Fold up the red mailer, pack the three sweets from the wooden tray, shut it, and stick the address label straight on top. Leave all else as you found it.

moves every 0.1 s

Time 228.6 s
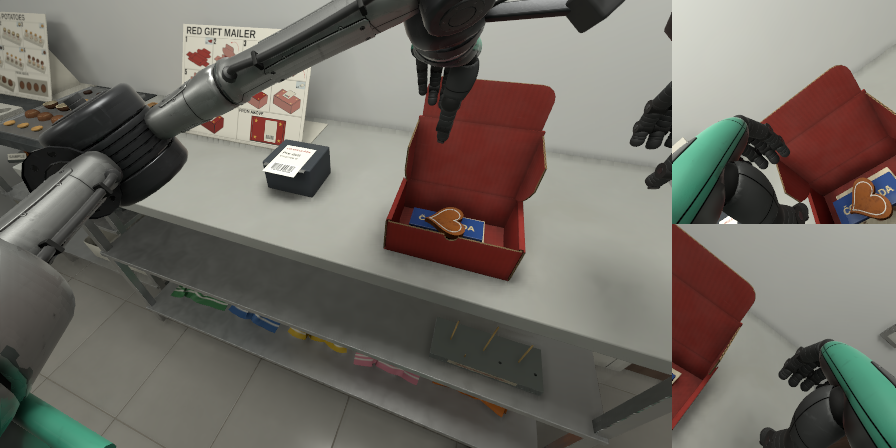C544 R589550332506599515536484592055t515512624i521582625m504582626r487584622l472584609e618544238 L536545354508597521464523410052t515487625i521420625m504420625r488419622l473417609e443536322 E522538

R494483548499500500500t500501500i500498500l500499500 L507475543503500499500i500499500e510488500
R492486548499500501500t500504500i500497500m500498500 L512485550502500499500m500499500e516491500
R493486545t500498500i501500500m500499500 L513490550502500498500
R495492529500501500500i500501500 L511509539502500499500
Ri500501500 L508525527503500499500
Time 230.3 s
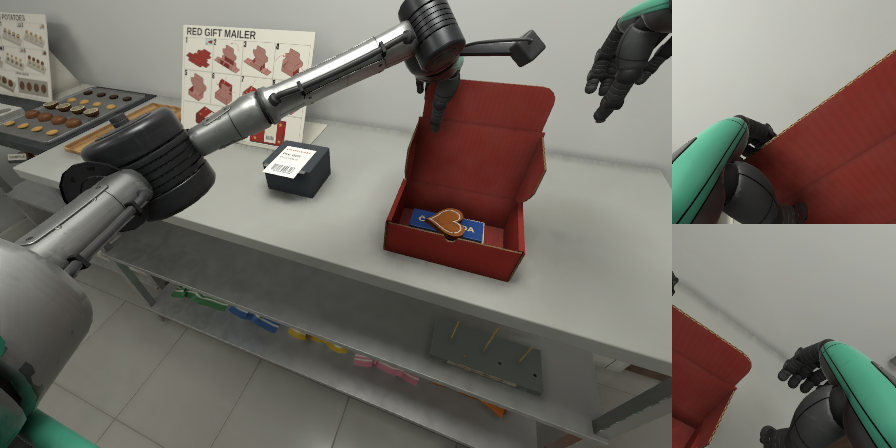C544 R586543355505599513537486592052t515513624i521580625m504580626r487581622l472583609e606538257 L543558383511595528464530412052t515487625i521420625m504420625r488419622l473417609e450543321 E522538

R499499500
hold
hold
L500505500501500499500t500503500i500497500m500497500r500497500l500497500e496500500
L499509499503500499500t500508500i500492500m500492500r500492500l500495500
L498507499507499497500t500513500i500487500m500487500r500487500l500491499
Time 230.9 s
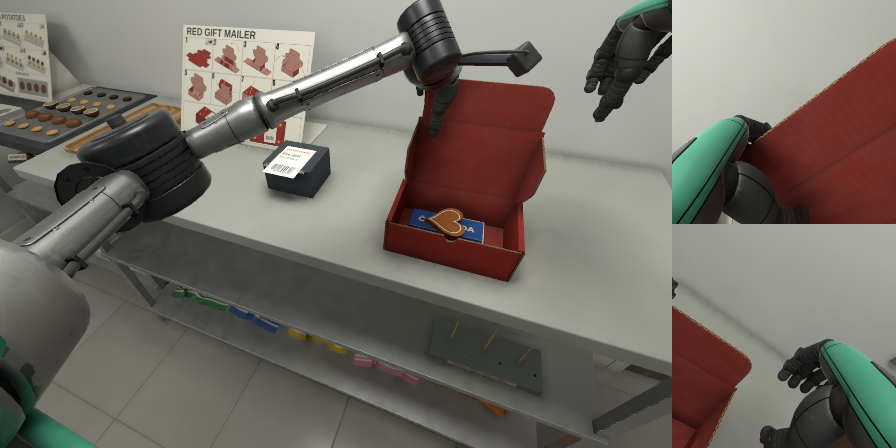C544 R585543355505599513537486592052t515513624i521580625m504580626r487581622l472583609e606538257 L543560383512594531465533413063t515492625i521414626m504414625r488414622l472412609e448543321 E522538

L498503498512499495500t500516500i500485500m500484500r500486500l500489497
L498501496515500494500t500515499i500488500m500485500r500485500l500488495
L498500495516500494500t500510499l500491496
L498502494516500494500i500495499
L498503493514500494500
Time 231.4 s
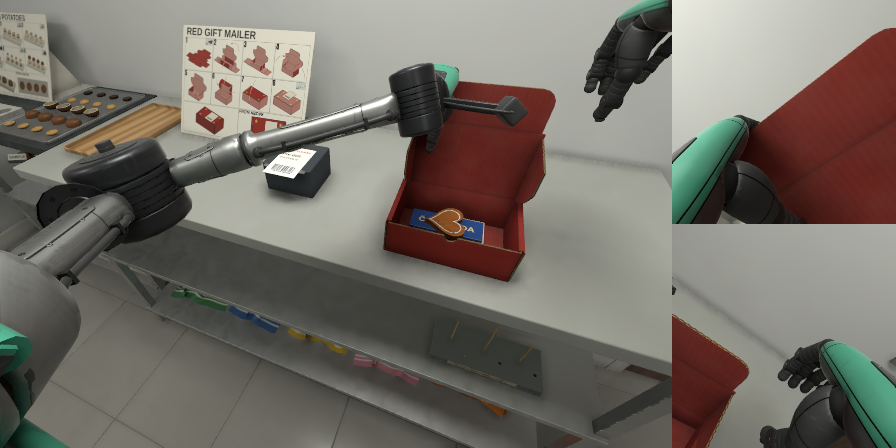C544 R585543355505599513537486592052t515513624i521580625m504580626r487581622l472583609e606538257 L543560381522581555470559425096t515510624i521398625m504397626r488396622l472398604e442549320 E522538

L497505493511500495500
L497508492509500497500
L496511492507500498500
L497514493506500498500e492508497
L498518496507500498500
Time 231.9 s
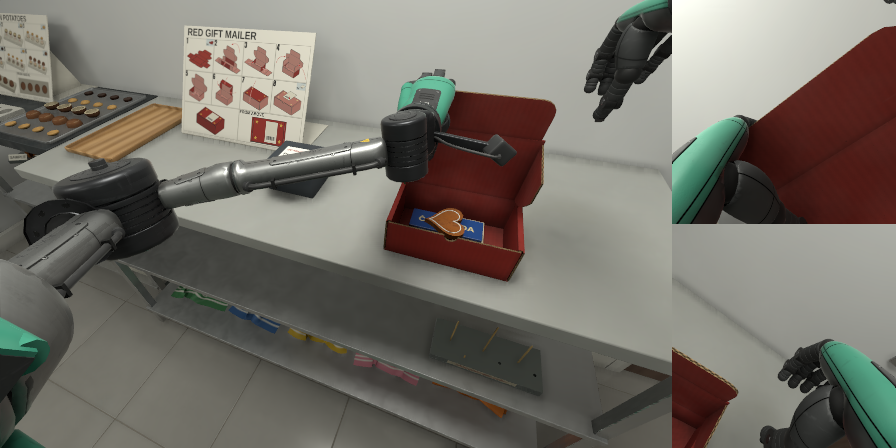C543 R585543355505599513537486592052t515513624i521580625m504580626r487581622l472583609e606538258 L541560378527569567475572435096t515510624i521396624m504397625r488396622l472398603e437554319 E522538

R498501503 L499521500509500498500
R483503511 L499524502509500497500i500501500
R466506519499500501500 L500526504510499497500
R454507523498499501500 L500519505512499496500i500501500
R453505522498500500500e471491525 L500515504513499496500i500502501
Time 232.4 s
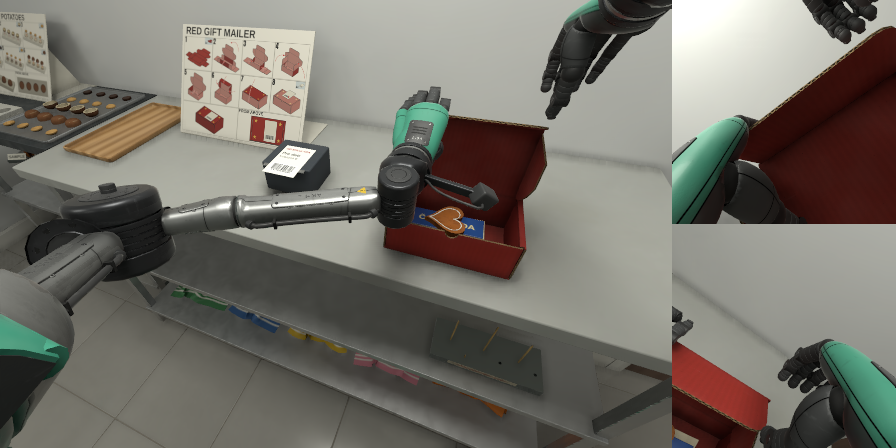C544 R571545361504599511536488592052t515513624i521580625m504580626r487581622l472583609e599537264 L541567377531554578480584449096t515510624i521397624m504397625r488396622l472398603e435561315 E522538

R455505519498500500500 L501512504514500495500i500504501
R459507517498500501500 L501512504513500495500i500504501e505510496
R468511516498500501500 L501509503508500497500i500504501
R476514514497500501500
R483516511496500502500 Li500503501
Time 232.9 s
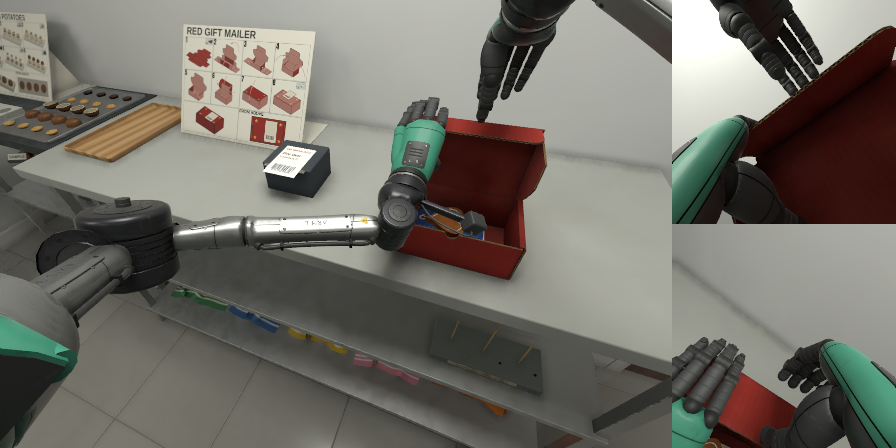C544 R553550369503600506537493593052t515513624i521580625m504580626r487581622l472583609e584534274 L542570378534541585485591462096t515510624i521401626m504397625r488396622l472398603e436565314 E522538

R487516509496500502500 Li500504501
R492515505496500502500
R496515502497500502500
R499514501497500502500
R500513501497500501500 Li500503501
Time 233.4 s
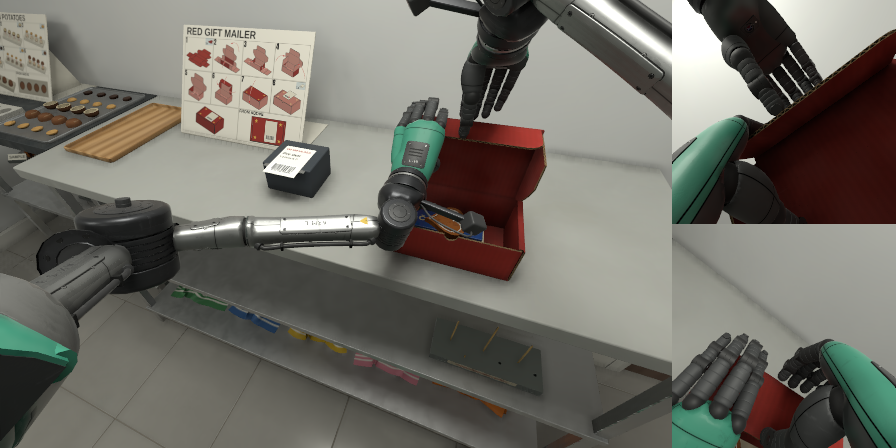C544 R550558370499600499537501593053t515512624i521580625m504580626r487581622l472583609e579536276 L542570378534540585485591462096t515510624i521403626m504397625r488396622l472398603e436565314 E522538

R501509501
hold
Rt500503500
hold
Rt500504500 L499501500
R500502500 L493498490i500503500
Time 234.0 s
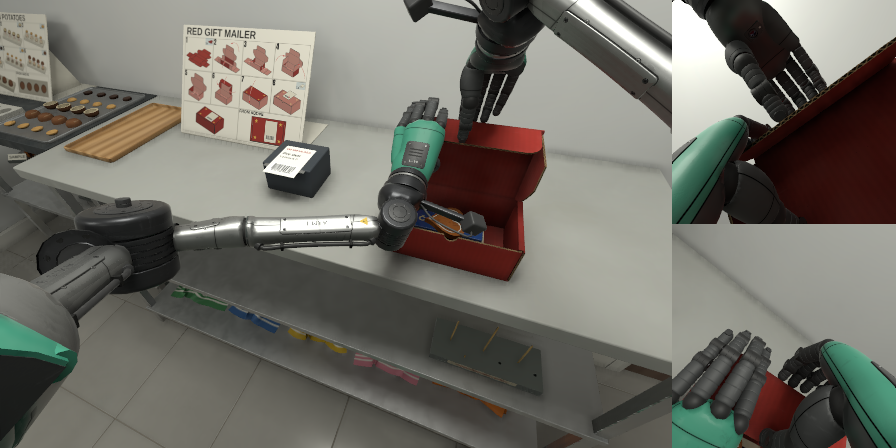C544 R550559370499600498537502593054t515511624i521581625m504581626r487581622l472583609e579537276 L542570378534540585485592463096t515510624i521402627m504397625r488396622l472398603e436565314 E522538

R500503500499500501500t500505500 L486494478499499501500
R500502499498500501500 L478492469496499502500i499501500
R499502499 L473491466493500503500e469492495
R499502499499500500500 L469494474490503503500i499499500e463485494
R499503499499500500500t501503500 L469497486488506503500i500494499
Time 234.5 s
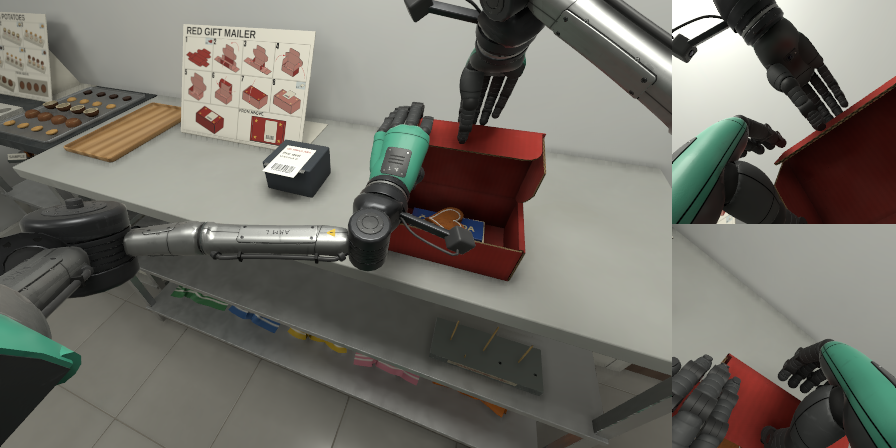C544 R550560370498600496537505593052t514514624i521580625m504580626r487581622l472583609e578537277 L530567364534549581482587455095t515510624i520404627m504397625r488396622l472398603e423562311 E522538

R500503499498500501500 L470500500487509502500i501493499
R500503499498500501500 L471502509486511500500
R500504499497500501500 L472504514486513500500
R499504499497500501500 L472504515486513500500
R499504498497500501500 L474504515486513500500
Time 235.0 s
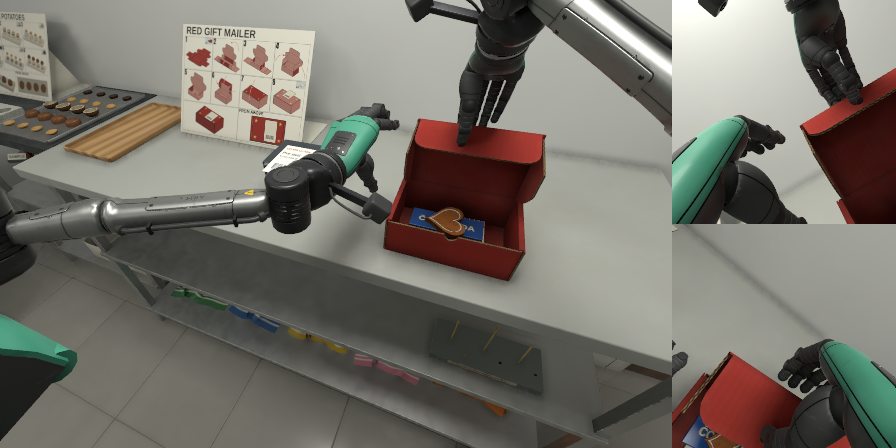C544 R549561369496600491537510593051t515514624i521580625m504580626r487581622l472583609e577537277 L516569366547566558470574440096t515510624i521399626m504397625r488396622l472398603e402550303 E522538

R499505498497500501500 L477504515485513499500
R499505498496500501500t502501500 L485508513485512499500
R499505498496500502500 L493510511485512499500
R500505499496500502500 L499511510485512499500e504481507
R500505499497500501500 L502511510485511498500e508474511
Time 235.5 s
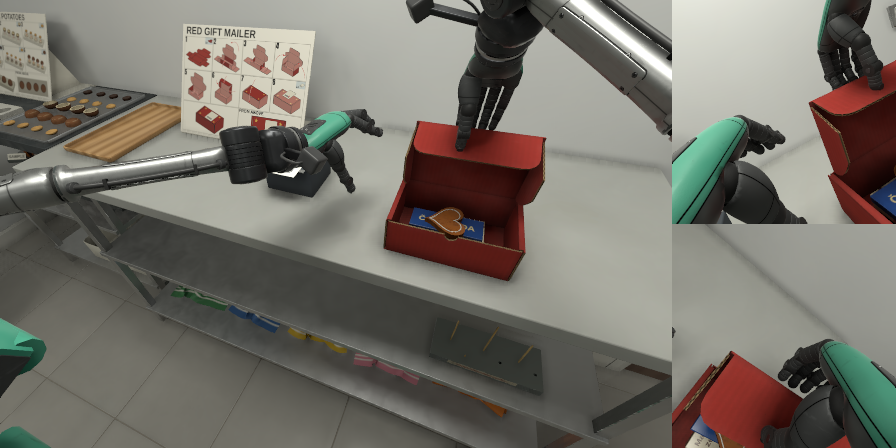C544 R549563367494599484536517592052t515514624i521580625m504580626r487581622l472583609e575536278 L510574371557577527456557431096t515510624i521399626m504397625r488396622l472398603e397541300 E522538

R500503499498500501500 L504510506487510498500e512470513
L503507506490507498500e512467511
L504505507493505498500e519460512
L501505508493504499500e525451512
L497506510491506500500e527458511
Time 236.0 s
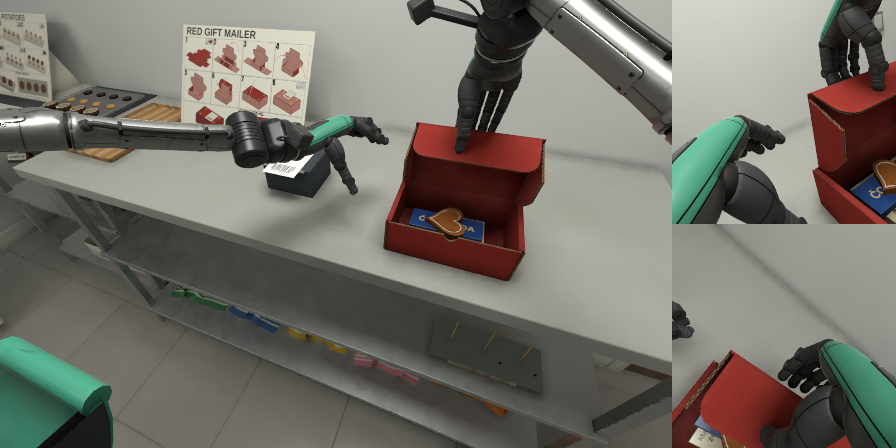C544 R549564367493598482536519591052t515514624i521580625m504580626r487581622l472583609e575536278 L511578374562578506448547429096t515510624i521399626m504397625r488396622l472398603e406522307 E522538

Rt501501500 L496509512488508500500e529473512
L499514512485511500500e532488515
L501514513485511499500e535497517
L501515513484511499500e535510519
Re501501499 L502513514485511499500e535518517
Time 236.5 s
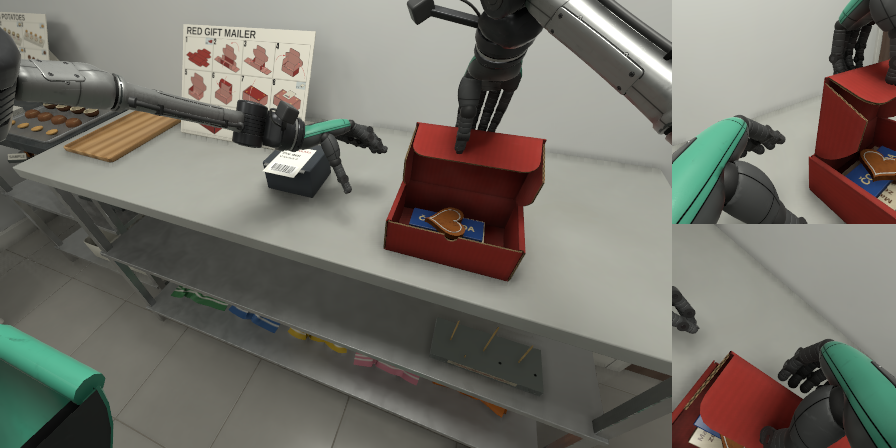C544 R549564367493598482536519591052t515513624i521580625m504580626r487581622l472583609e575536278 L511584379561575476435530430096t515510624i521399626m504397625r488396622l472398603e422517315 E522538

L502514514485512499500e538528517
L503514515485511499500e541536514
L506514510487509500500e539541512
L512514504490507501500e536538507
Rt500502500 L519513497493504502500e527526503
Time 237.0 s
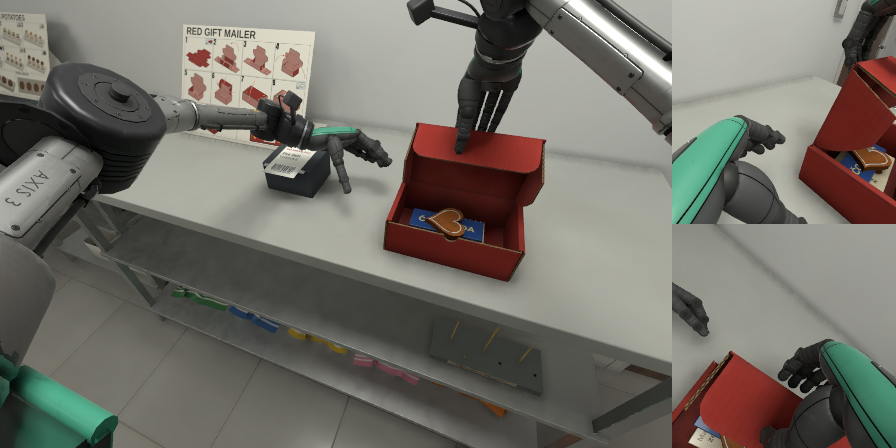C544 R549564367493598482536519591052t515513624i521580625m504580626r487581622l472583609e575536278 L513591383554565447423514438096t515510624i521399626m504397625r488396622l472398603e442534321 E522538

L525514490495502503500e515515500
L528512487496500504500e507506500
L528513486497499504500e505504501
L525511486497500504500e504503499
L519507488497500504500
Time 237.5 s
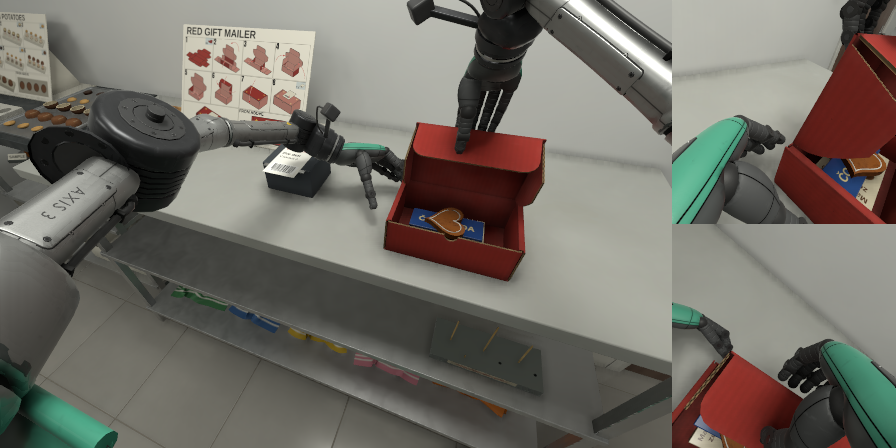C544 R549564367493598482536519591052t515513624i521580625m504580626r487581622l472583609e575536278 L527598376549564441421503438096t515510624i521399626m504397625r488396622l472398603e448539322 E522538

L511502490
L504500490499500501500
L499500493
hold
hold
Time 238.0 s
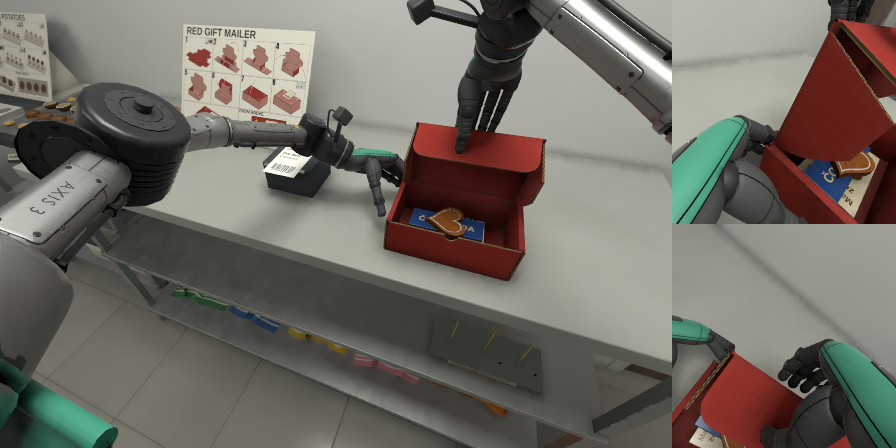C544 R549564367493598482536519591052t515513624i521580625m504580626r487581622l472583609e575536278 L529598372548564440421500438096t515510624i521399626m504397625r488396622l472398603e446537322 E522538

hold
R498507493t501502500 L501499500
R495513487501500499500
R494517484503500499500
R495516484505500498500
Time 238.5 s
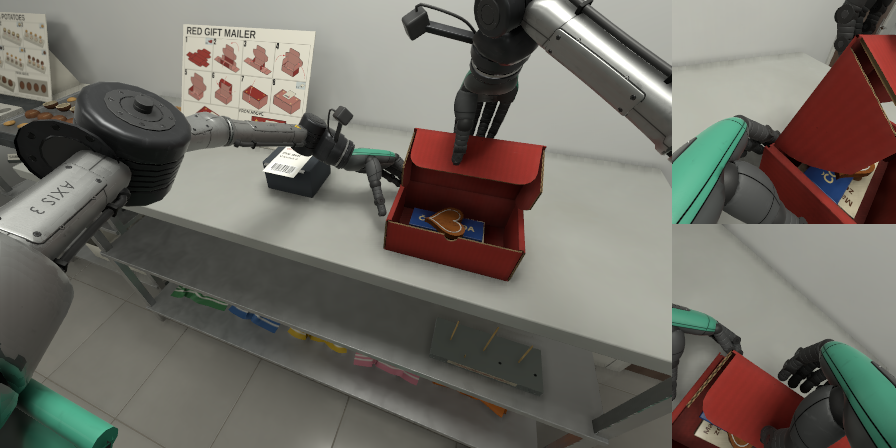C544 R547567363493598484536517592052t515514624i521580625m504580626r487581622l472583609e579541276 L529598372548564440421500438096t515510624i521399626m504397625r488396622l472398603e446537322 E522538

R495516485509500496500t501501500e522517487
R495516485513500494500
R495516484516501493500
R495516485516500494500t500502500
R496511490510500496500t499502500
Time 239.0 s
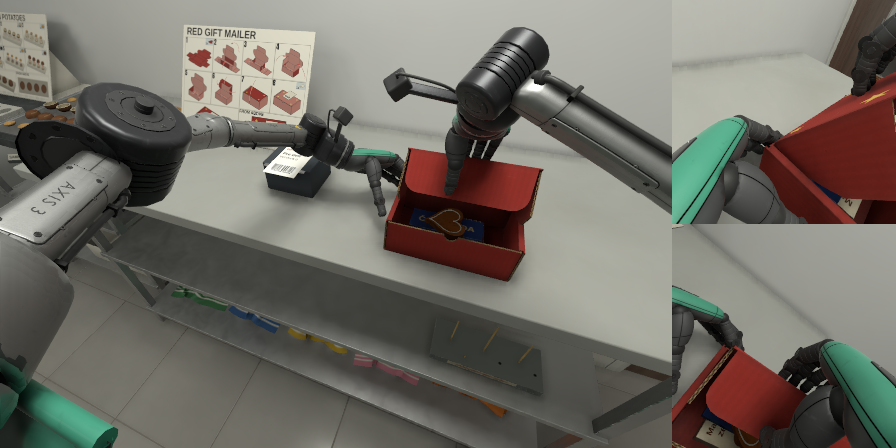C544 R545575356503600507537492593053t516513624i521581625m504581626r487581622l472583609e590550269 L529598372548564440421500438096t515510624i521399626m504397625r488396622l472398603e446537322 E522538

hold
hold
Rm499499499
R501503500501500500500
R500508497506500498500t499503500 L500500499500499501500
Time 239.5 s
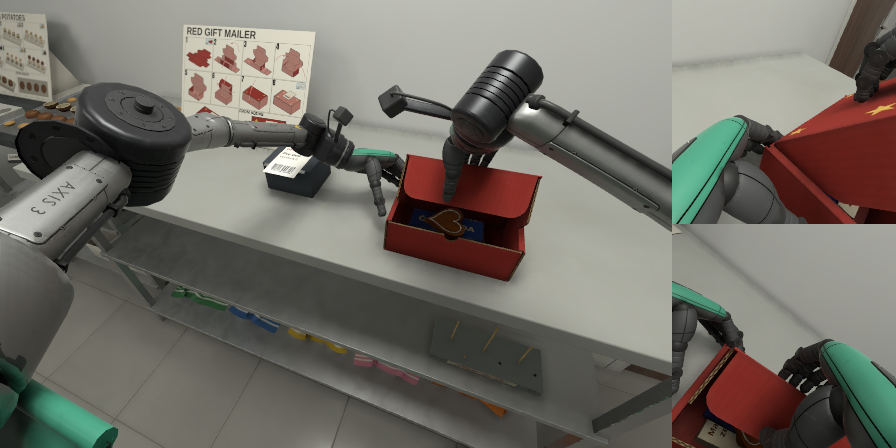C544 R544576355504599511537488592053t515513624i521581625m503581625r487581622l472583609e591552267 L529598372548564440421500438096t515510624i521399626m504397625r488396622l472398603e446537322 E522538

R498514493511500495500i500498500m500499500
R497517491513500494500
R498517492513500495500m501499500
R498515493512500496500
R498514494510500496500e506508492
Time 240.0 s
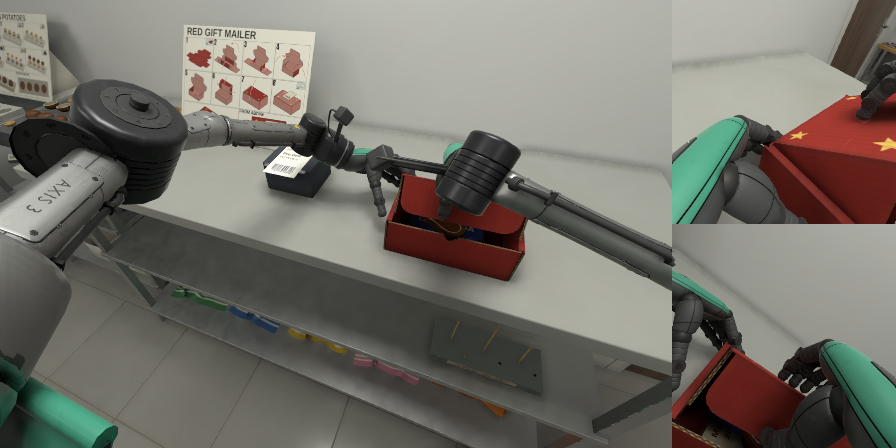C544 R543582352512594532535466587053t515512624i521581625m504581625r487581622l472583609e595558262 L529598372548565440422500437096t515510624i521399626m504397625r488396622l472398603e445536322 E522538

R498513495509500496500t499504500m500499501e504506494
R499511495508500496500e503506494
R499508496505500498500e502505496
R500505499502500499500t499505500m500498500
Ri500497500
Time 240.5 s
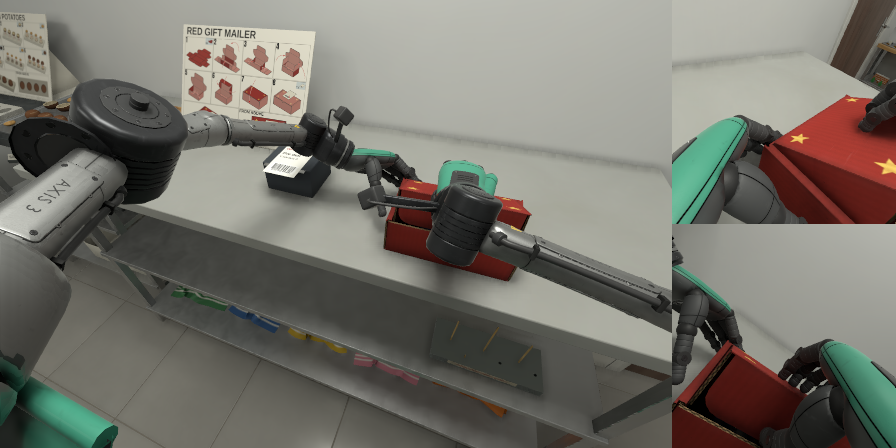C544 R542585350517589543533454583055t515512625i521581625m504582626r487581622l472583609e596560260 L529598372547565440422500438096t515510624i521399626m504397625r488396622l472398603e445536322 E522538

Rm500497500
R500501500t500504500i500498500m500498500r500497500l500498500 L499499502t500495501i500499500m500502500r500502500l500501500
R499501496497500501500t500507500i500497500r500494500l500495500 L493495509501500498500t500490501i500505500m500508500r500508500l500505503
R498502492495500502500t501509499i500496499 L485490517503501496500t500487501i500509500m500512500r500512500l500506503
R497502491491500504500t501508499m500497499r500499499 L473483521505500494500t500489500i500510500m500512500r500511500
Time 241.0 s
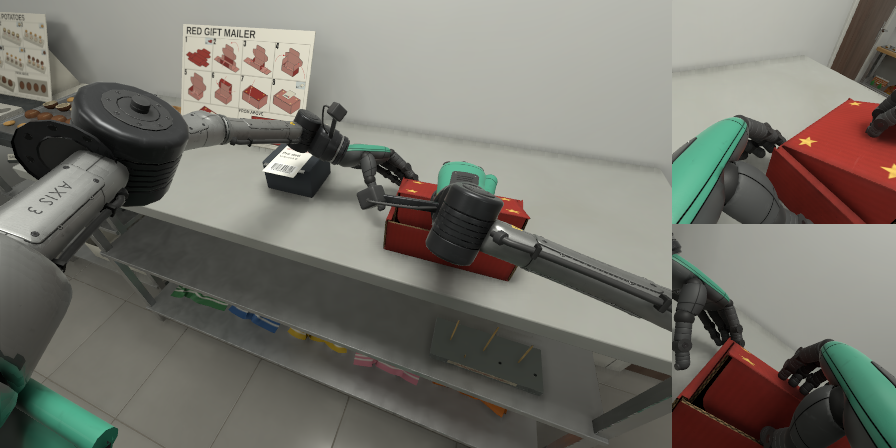C544 R542586349516590540533457584052t515514625i521581625m504582626r487578622l472579609e596560260 L526596376549564441422503438081t515500625i521405626m504404625r488404622l472402606e445538321 E522538

R497502492488500505500t500506499i500496500m500496499r500498499l500498500 L466478519506499493500t500491500i500509500m500512500r500511500l500507503
R498503495487500505500t500502499 L468477512508496495500t500491500i500510500m500512500r500512500l500507503
R498505497486500505500t500499500i500499500m500497500 L476480503510494499500t500490500i500509500m500512500r500512500l500509502
R498507498488500505500t500494501i500502500m500499500r500504500l500506500 L484483496512491502500t500491500i500509500m500512500r500512500l500512501
R499508498491500504500 L489486491513489504500t500492500i500511500m500512500r500512500l500512500
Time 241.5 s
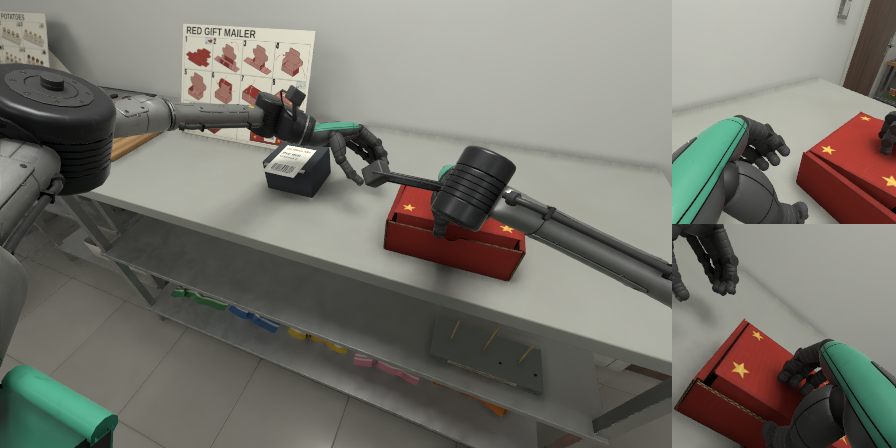C544 R540588346508598519536479591048t515517624i521579625m504581625r487577621l472578610e595559262 L513586381556570457428517433048t515485625i521420626m504424626r488423622l472416610e428530319 E522538

R500509498494500502500 L491487489514488504500t500491500i500512500m500507500r500511500l500511500
R500507499497500501500 L491487489514487504500t500490499i500507499m500506499r500505500l500511500
R500505499498500501500 L492487488513487504500t500496499i500507499r500503500l500504500
Rm500498500 L493487488513488505500t500496500m500503500l500504500
Rm500497500 L493488489513488505500t500496499m500501500
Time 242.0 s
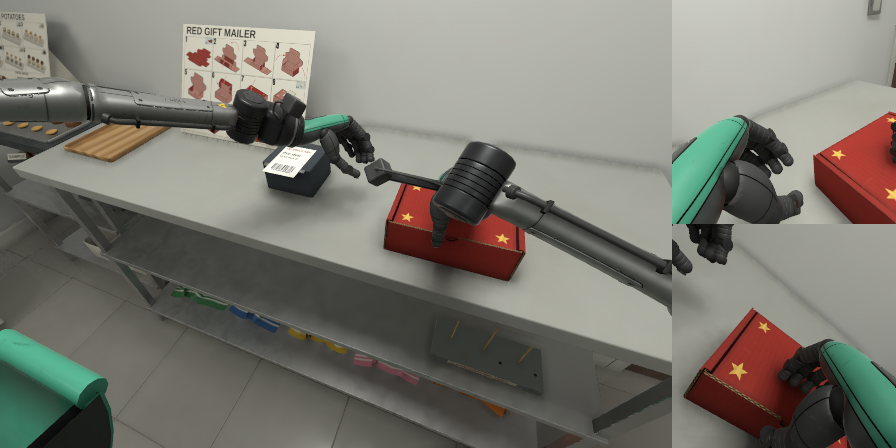C544 R540591345505599513536486592053t515513625i521580625m504582625r487581621l472583609e594560262 L508580377557582489442530424026t515475624i521434625m504434625r488433622l472429609e410519309 E522538

L493487490513488504500t500499500
L494488491512490503500t500497499i500501500m500501500e489484487
L495492492509491503500t501491498i500505499m500503499e489494490
L494496493508492504500t500499500i500500501m501500500e487502491
Rm501497500 L492494493509491504500t500503501m500499500e485509491
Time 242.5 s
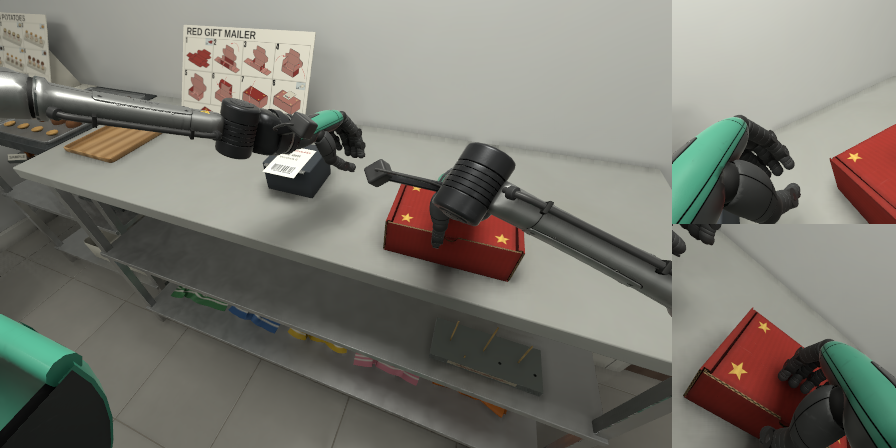C544 R540591345505599513536486592052t515513625i521580625m504580625r487581621l472583609e594560262 L505575374551584516455543422016t516467623i521437625m504436624r488434622l472431610e404513303 E522538

L488493491511489505500m500498501e480515488
L477496491512489504500i500499500e472527482
L464502491512490504500e466537474
L453506493512491503500e464543464
Rm499498501e501498500 L448509493512492503500e466542457
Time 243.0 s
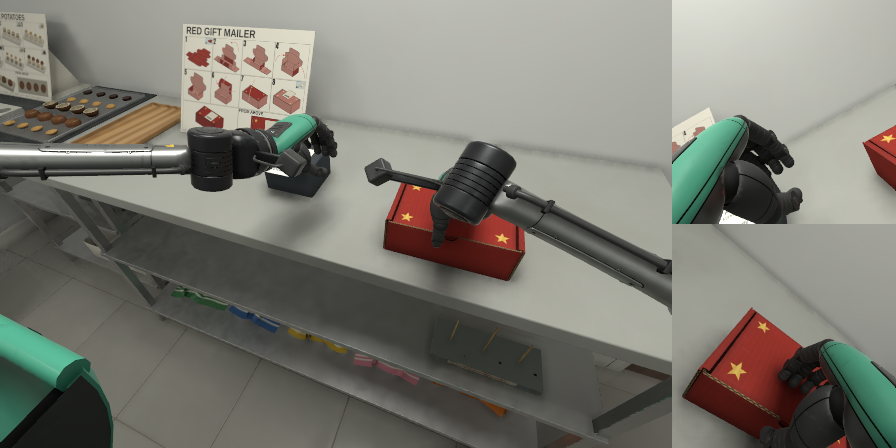C544 R540591345505599513536486592052t515513625i521580625m505580625r487581621l472583609e594560262 L490574370540581542465556425023t515472624i521434626m504434625r488434622l472431610e389528291 E522538

L446510494511492503500
L444510494511491503500e477521454
Rm500499500 L447511493511491503500e482513456
Rm500499500 L448511494511492503500
L465507496508495502500
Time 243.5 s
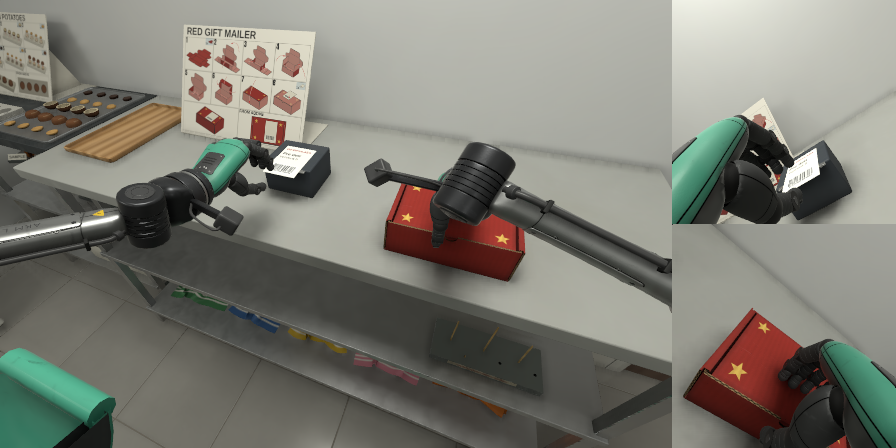C544 R540591345505599513536486592052t515513625i521580625m504580626r487581621l472583609e594560262 L461579368528572563473569433023t515472624i521434626m504434625r488434622l472431610e378540267 E522538

Rm500499499 L485504499
hold
Rm500499499
hold
hold
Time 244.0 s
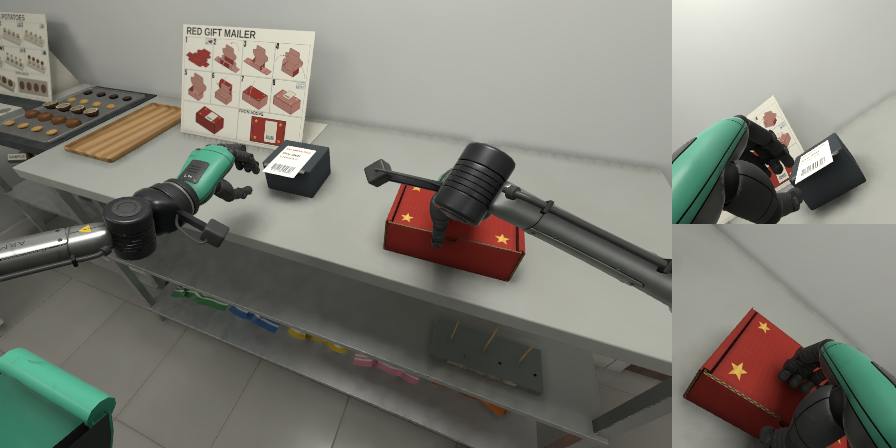C544 R540591345505599513536486592052t515513625i521580625m504580625r487581621l472583609e594560262 L457580367526571566474571434023t515472624i521434626m504434625r488434622l472431610e377541264 E522538

R500489500t500504500i500495500m500496501r500496500l500497500 L504507510
R502479500500499500500t500505500r500495500l500496500 L508515520e508490533
R510477500500494500500t500505500i500495500m500495500r500495500l500496500 L510519526e512488540
R519484500500488501500t500505500i500495500m500495500r500495500l500496500 L510519524500499500500
R526490500499484501500t500504500i500495500m500495500r500495500l500496500 L507510514
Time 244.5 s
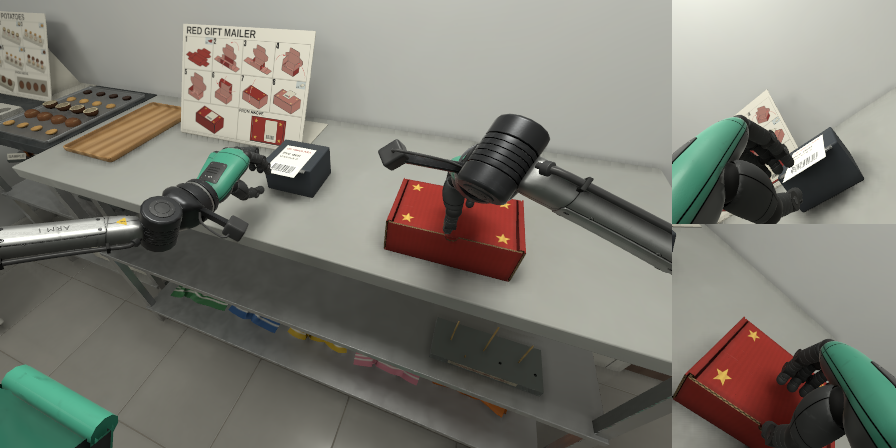C544 R544584345504599513529486595040t515519625i521574625m504574625r487575621l472578609e599557259 L461587376526571566474571434023t515472624i521434626m504434625r488434622l472431610e382537278 E522538

R530493499499482501500t500505500i500495500m500495500r500495500l500496500 L503503504
R531494498499481501500t500505500i500495500m500495500r500496500l500496500
R531495499499480501500t500505500i500495500m500495500r500496500l500495500
R532496500499480501500t500505500i500495500m500495500r500496500l501495500
R532495501499480501500t499505500i500495500m500495500r500496500l501495500e516491480
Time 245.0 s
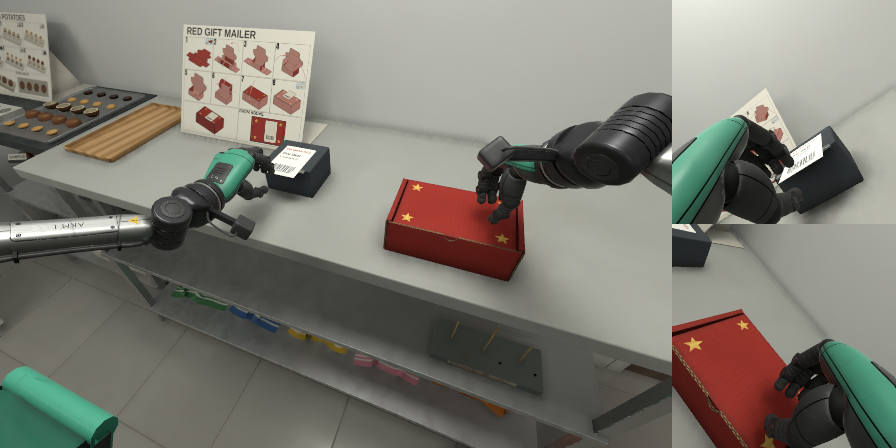C544 R559581345498599511495489599025t516526625i521566625m504566625r487567621l472570609e610554247 L462588378526571566474571434023t515472624i521434626m504434625r488434622l472431610e382537280 E522538

R532494500499480501500t499506500i500495500m500495500r500496500l500495500
R532494500499481501500t500505500i500495500m500495500r500496500l500495500
R531495500499481501500t500506500i500495500m500495500r500496500l500494500
R531495500499480501500t500506500i500495500m500495500r500496500l500494500
R531495500499480501500t500506500i500495500m500495500r500496500l500494500
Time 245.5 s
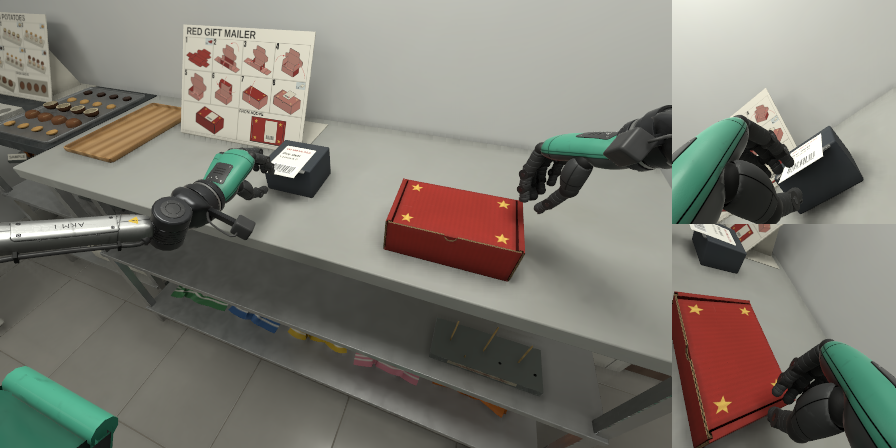C544 R576578345493599507461491592008t515535625i521558626m504558626r487561621l472562610e614551242 L462588378526571566474571434023t515472624i521434626m504434625r488434622l472431610e382537280 E522538

R529496500499481501500t500506500i500494500m500494500r500496500l500494500
R518497500500488501500t500506500i500494500m500494500r500496500l500494500
Rt500506498i500497499m500498499r500493500l500495500
R500500500t501516494i499492497m500496498r500494500
Rt503526488i499486494m501493497
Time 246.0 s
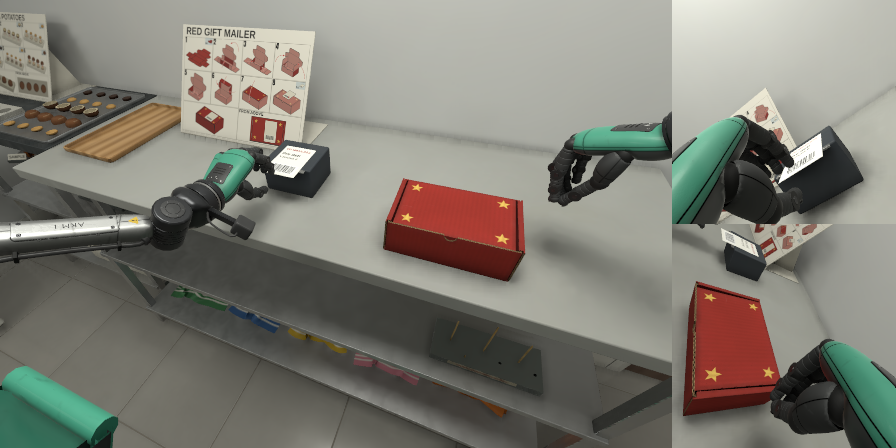C544 R583577345490599505445490583000t515543624i521552625m504551625r487552621l472553610e614551243 L462588378526571566474571434023t515472624i521434626m504434625r488434622l472431610e382537280 E522538

Rt502518493i499489496m501495498 L500501501
Rt501507498i499494498m500498499 L503503507500501500500
Rt500500499i498498499m499500500 L505506513
Rt500501499i499497499 L507506515500501500500
L506505515500501500500
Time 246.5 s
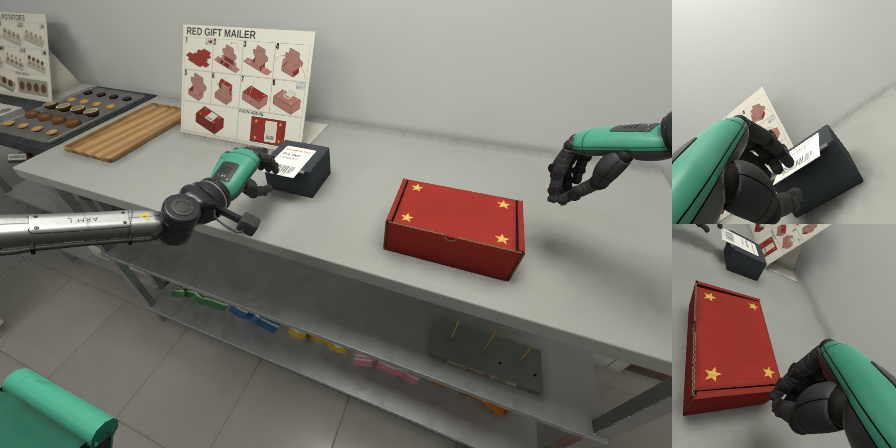C544 R583578345490599505446491583000t514543623i521553626m504551625r487551621l472553610e614551243 L463590382527571566473571435023t515472624i521434626m504434625r488434622l472431610e385537285 E522538

L506502514
Rt501502499m501499500 L505500512
L505500511
L505500511
Rt500503499 L503499507
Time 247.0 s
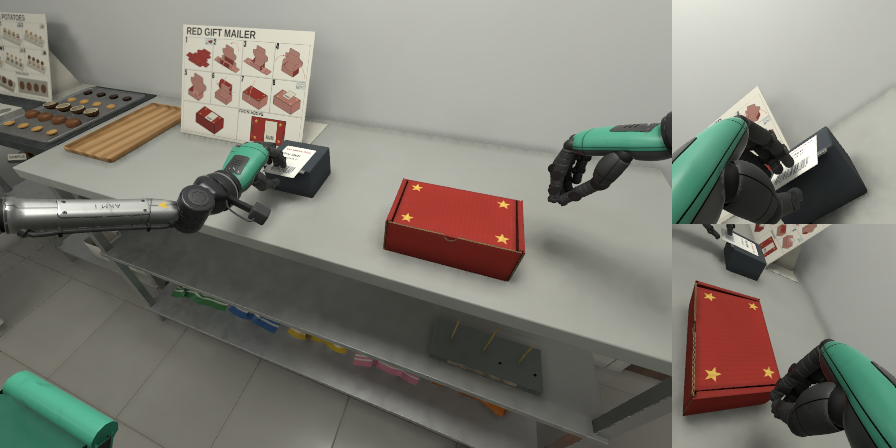C544 R584578345490599505446491583000t515542623i521552626m504550625r487551621l472553610e614551243 L466591389527571565473571435023t515472624i521434626m504434625r488434622l472431610e389537291 E522538

Ri500498499 L501499503
hold
hold
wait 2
Lt500495500i500507500m500505500r500505500l500506500
hold
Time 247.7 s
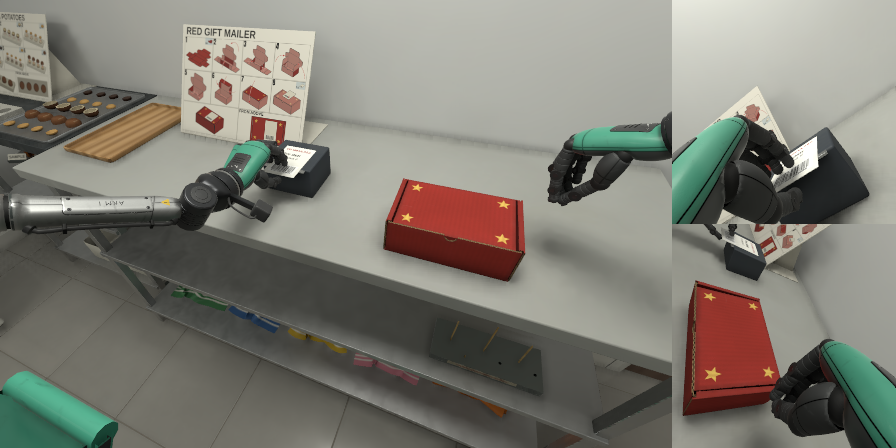C544 R584578345490599505446491583000t515543623i522552626m504550625r487551621l472553610e614551243 L466591390527571565473571435021t515471624i521436626m504435626r488435622l472433610e389537291 E522538

Lt500495500i500507499m500506500r500506500l501506500
Lt500496500i500507499m500506500r500506500l501506500
Lt500496500i500506500m500506500r500506500l500506500
Lt500496500i500505500m500506500r500506500l500506500
Lt500495500i500499500m500501500r500506500l500506500
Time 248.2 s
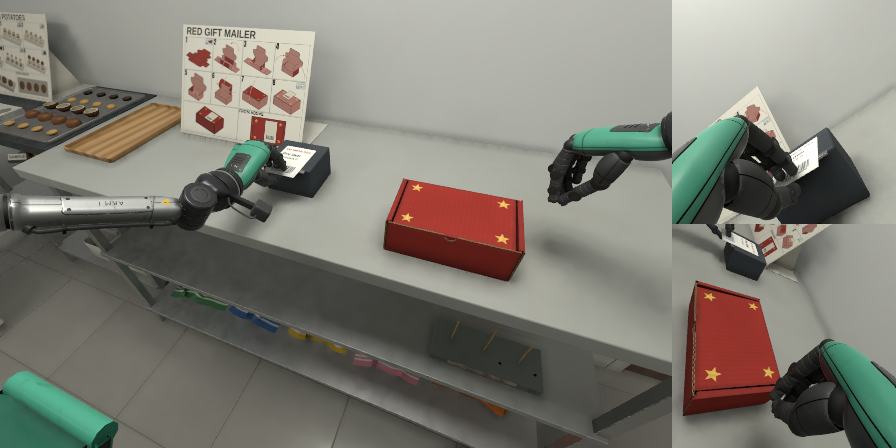C544 R584578345490599505446490583000t515543623i522552626m504550625r487551621l472553610e614551243 L466591390527571566473571435008t515467625i521445626m504443627r488445622l472443610e389537291 E522538

Lt500494498i500504498m500503498r500506500l500506500
Lt501491497i499505498
Lr500502499
Lr500503499
Li500504499m500502499
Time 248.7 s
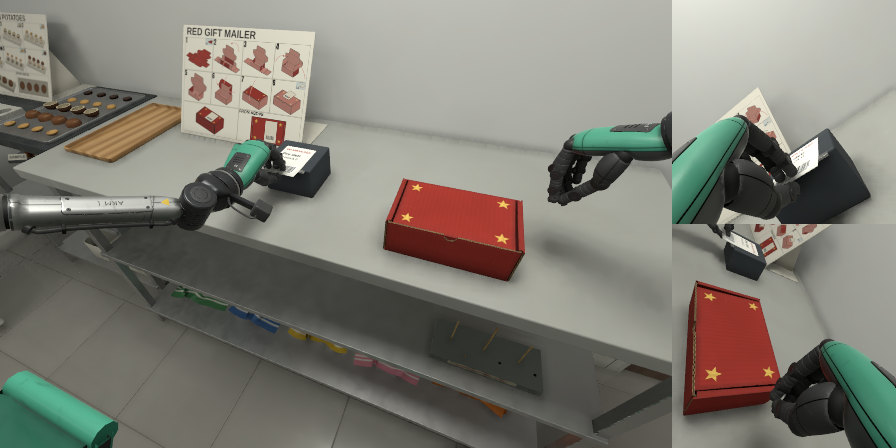C544 R584578345490599505446490583000t515543623i522552626m504550625r487551621l472553610e614551244 L466590390527570566473571435004t515465624i520447625m504445625r488448622l472449610e389537292 E522538

Ri500497499 L500502500i500505498m500503499
Lt501491497
Lt501489497i500506498
hold
Lt501487496i500506498m501504499r501504498
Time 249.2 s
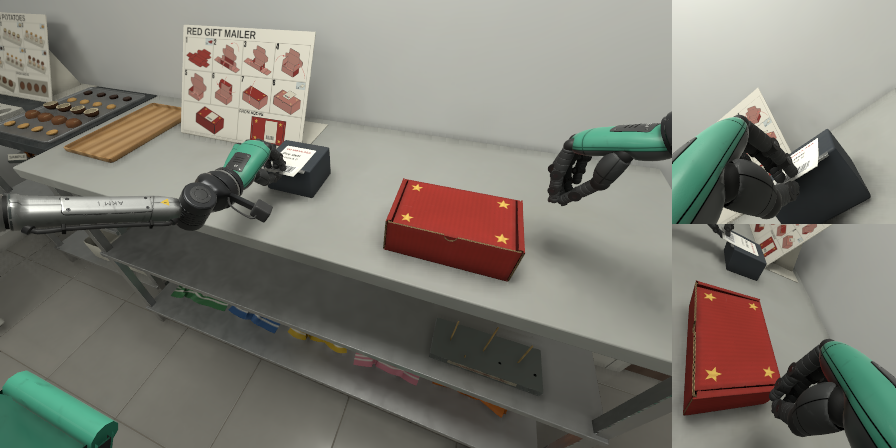C544 R584578345490599505446490583000t515543623i522552625m504550625r487551621l472553610e614551244 L466590389527570566473571435003t515464624i521447625m504445625r487448623l472449610e389537291 E522538

Lt501486495i499508497l500501500
L500500501
L500495500t501485495i499509497m500505498
Rt501504499i499497499 L500490500
L500487499t502486495i499511496m500505498r500504498
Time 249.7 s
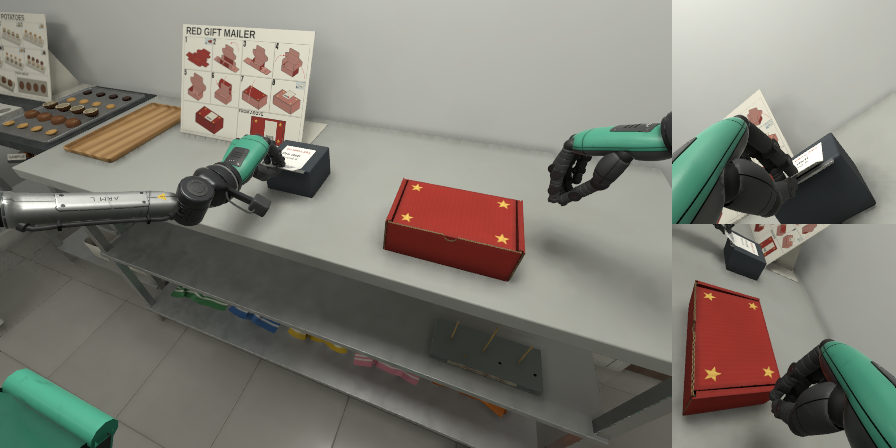C544 R583578345490599505446491583000t515543623i522552626m504550625r487551621l472553610e613551243 L466587389527571566473571435000t515460623i521448625m504447625r488449622l472450610e388536290 E522538

L500482497t502485495i499513495m500505498r500505498l500501500
Rt500503499 L499477495t502485494i499513494r500502499
L498473494t502484493i499513494m500505497
L497470492501500499500
L496466489504500498500t502485494
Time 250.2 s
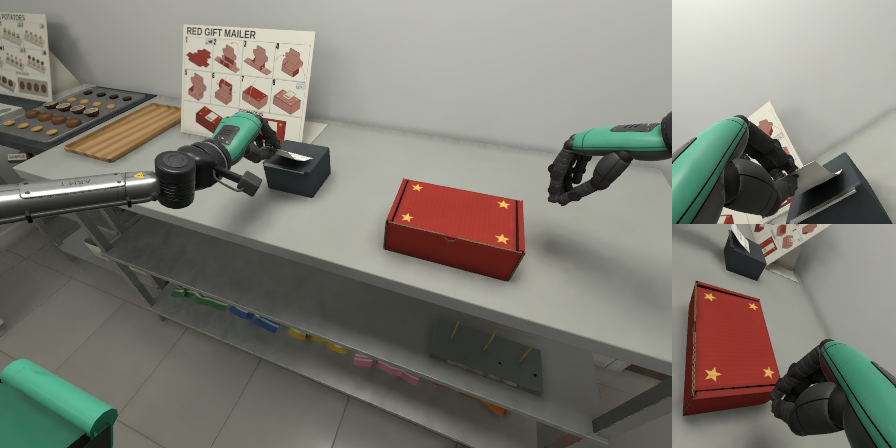C544 R584578345490599505446490583000t515543624i521552626m504550625r487551621l472553610e614551243 L465574387527570566474572436000t516459623i523450625m504447625r488453620l472451610e385536285 E522538

Ri500497499 L494462485506500497500
L494468486506500497500
L497483492
hold
hold
